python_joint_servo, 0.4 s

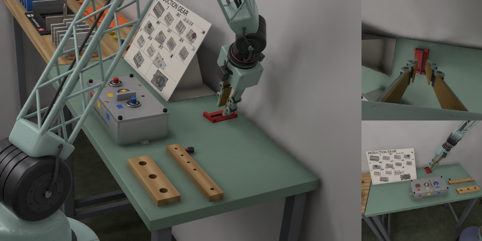R joints 69 34 110 54 30 150, 441 -704 59, 47 -11 -87, -88 -10 -46, 26. Torso joints 26. Base. Camera -1006 161 869, 80 -39 -46, -41 -91 5
arm.servo_j([1.210, 0.590, 1.924, 0.942, 0.519, 2.625])
arm.gripper.move(0.026)
torso.move(0.026)
base.move(0.000, 0.000, 0.000)

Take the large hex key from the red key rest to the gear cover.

arm.servo_j([1.205, 0.593, 1.927, 0.945, 0.504, 2.619])
